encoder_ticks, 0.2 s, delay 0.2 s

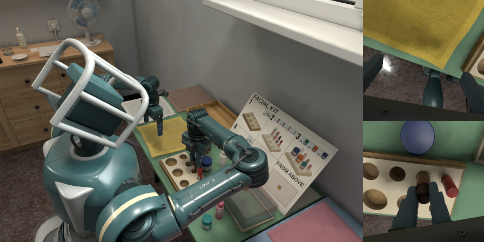R joints 104 13 -100 97 -77 82 -110, 406 14 93, -1 0 -100, 21 -98 -1, 17. L joints 98 67 -85 125 99 -98 58, 360 265 126, 0 0 -100, 0 -100 0, 110. Torso joints 253. Base. Camera -69 -556 823, 47 66 -59, 82 -58 1
3232,2195,911,3155,1175,2976,798,17,3162,2812,1078,3465,3179,933,2710,110,253,0,0,2048

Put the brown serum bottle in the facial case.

3224,2195,904,3157,1165,2968,800,14,3161,2812,1078,3465,3179,933,2710,110,253,0,0,2048
